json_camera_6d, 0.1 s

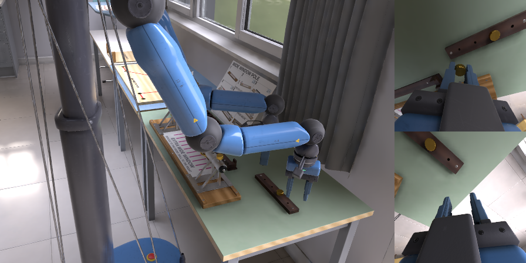R 318 198 1079, -4 88 47, 95 17 -25, 42. L 252 106 1276, -6 89 46, -21 44 -87, 24. Base. Camera 781, 4 -88 -46
{"right": {"position": [0.318, 0.198, 1.079], "rotation": [0.302, -0.434, 0.849, 0.953, 0.174, -0.250], "gripper": 0.042}, "left": {"position": [0.252, 0.106, 1.276], "rotation": [0.975, 0.149, -0.165, -0.215, 0.437, -0.874], "gripper": 0.024}, "base": [0.000, 0.000, 0.000]}

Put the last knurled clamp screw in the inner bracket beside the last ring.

{"right": {"position": [0.313, 0.189, 1.121], "rotation": [0.302, -0.433, 0.849, 0.952, 0.174, -0.251], "gripper": 0.042}, "left": {"position": [0.231, 0.066, 1.299], "rotation": [0.977, -0.032, 0.210, 0.200, 0.466, -0.862], "gripper": 0.016}, "base": [0.000, 0.000, 0.000]}
